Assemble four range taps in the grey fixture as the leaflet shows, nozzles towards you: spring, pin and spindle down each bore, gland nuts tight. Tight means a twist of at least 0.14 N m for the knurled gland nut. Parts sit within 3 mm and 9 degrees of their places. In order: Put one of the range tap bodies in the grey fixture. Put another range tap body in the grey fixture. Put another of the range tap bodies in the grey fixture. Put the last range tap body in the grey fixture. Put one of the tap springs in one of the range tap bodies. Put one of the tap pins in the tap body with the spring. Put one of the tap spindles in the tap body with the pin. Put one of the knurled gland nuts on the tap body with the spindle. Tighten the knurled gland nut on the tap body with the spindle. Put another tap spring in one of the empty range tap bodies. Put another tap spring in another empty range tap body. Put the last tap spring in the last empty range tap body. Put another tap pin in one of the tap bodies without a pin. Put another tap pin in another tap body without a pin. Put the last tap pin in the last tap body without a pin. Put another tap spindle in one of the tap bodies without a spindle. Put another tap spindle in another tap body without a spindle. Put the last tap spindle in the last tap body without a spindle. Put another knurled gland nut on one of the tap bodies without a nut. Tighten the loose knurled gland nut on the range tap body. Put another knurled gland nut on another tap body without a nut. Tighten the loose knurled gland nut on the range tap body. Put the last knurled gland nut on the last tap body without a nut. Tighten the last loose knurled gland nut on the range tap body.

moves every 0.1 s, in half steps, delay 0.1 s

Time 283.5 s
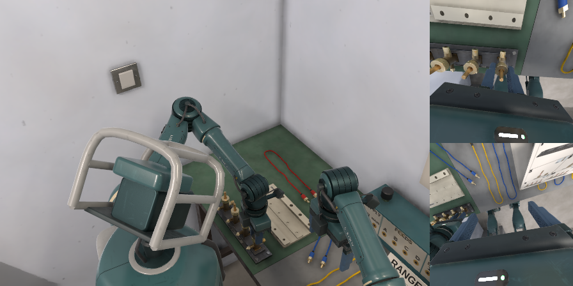C540 R552711397500600501540501408110e562680327 L512759444501600500527500404026e466679498

L500500500500506500500
hold
L500500500500502500514
L500500500500502500508
hold
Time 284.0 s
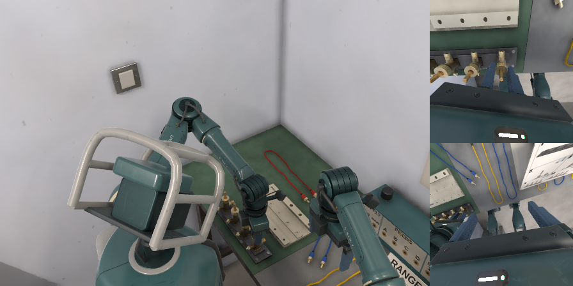C540 R552711397500600501540501408110e562680327 L512759444501600500522500402029e466679498

hold
hold
hold
L500494500500500500527
L500470500
